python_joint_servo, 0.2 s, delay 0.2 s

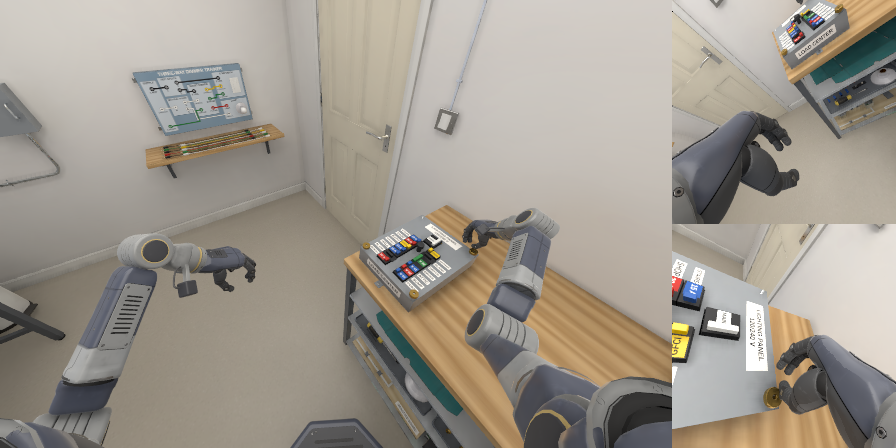R joints 33 50 9 51 18 -71 -41, 614 -502 84, 2 0 -100, 100 -1 2, 14, tips 10 43 119, 24 72 125, 7 72 125, -10 41 66, -21 39 59. L joints 65 44 -62 99 66 -86 -36, 473 239 137, 0 0 -100, -62 78 0, 35, tips 15 -22 125, 24 -72 125, 6 -72 125, -10 -41 65, -21 -39 59. Torso joints 655. Base. Head -3 43. Camera 124 -7 671, 73 -4 -69, -5 -100 0
right.servo_j([0.573, 0.881, 0.151, 0.883, 0.307, -1.234, -0.720])
right.gripper.move(0.014)
right.move_thumb(0.010, 0.043, 0.119)
right.move_index(0.024, 0.072, 0.125)
right.move_middle(0.007, 0.072, 0.125)
right.move_ring(-0.010, 0.041, 0.066)
right.move_little(-0.021, 0.039, 0.059)
left.servo_j([1.137, 0.769, -1.084, 1.731, 1.155, -1.505, -0.634])
left.gripper.move(0.035)
left.move_thumb(0.015, -0.022, 0.125)
left.move_index(0.024, -0.072, 0.125)
left.move_middle(0.006, -0.072, 0.125)
left.move_ring(-0.010, -0.041, 0.065)
left.move_little(-0.021, -0.039, 0.059)
torso.move(0.655)
base.move(0.000, 0.000, 0.000)
head.move(-0.051, 0.749)

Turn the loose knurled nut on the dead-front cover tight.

right.servo_j([0.576, 0.861, 0.151, 0.941, 0.299, -1.285, -0.708])
right.gripper.move(0.067)
right.move_thumb(0.019, -0.012, 0.122)
right.move_ring(-0.010, 0.041, 0.065)
left.servo_j([1.153, 0.761, -1.086, 1.748, 1.156, -1.511, -0.637])
left.move_thumb(0.015, -0.021, 0.125)
left.move_middle(0.006, -0.072, 0.126)
